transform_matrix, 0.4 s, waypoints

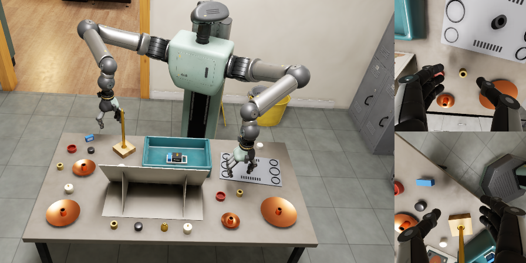R 437 -325 108, 0 1 -100, -89 46 1, 76, tips 0 -48 145, 23 46 146, 0 46 147, -23 46 147. L 522 355 124, 0 0 -100, -37 93 0, 63, tips 0 41 145, 23 -40 147, 0 -39 147, -23 -40 147. Base. Camera 1630 401 1245, -74 -17 -65, -30 95 9
right matrix: -0.463 -0.886 -0.002 0.437 -0.886 0.463 0.011 -0.325 -0.009 0.007 -1.000 0.108; gripper: 0.076; thumb: 0.000 -0.048 0.145; index: 0.023 0.046 0.146; middle: 0.000 0.046 0.147; ring: -0.023 0.046 0.147
left matrix: -0.928 -0.372 0.001 0.522 -0.372 0.928 0.000 0.355 -0.001 0.000 -1.000 0.124; gripper: 0.063; thumb: 0.000 0.041 0.145; index: 0.023 -0.040 0.147; middle: 0.000 -0.039 0.147; ring: -0.023 -0.040 0.147
base: 0.000 0.000 0.000

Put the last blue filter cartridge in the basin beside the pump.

right matrix: -0.619 -0.786 0.007 0.495 -0.786 0.619 0.004 -0.418 -0.008 -0.003 -1.000 0.091; thumb: 0.000 -0.047 0.145
left matrix: -0.928 -0.372 0.001 0.522 -0.372 0.928 0.001 0.355 -0.001 0.001 -1.000 0.123; thumb: 0.000 0.042 0.145; middle: 0.000 -0.040 0.147
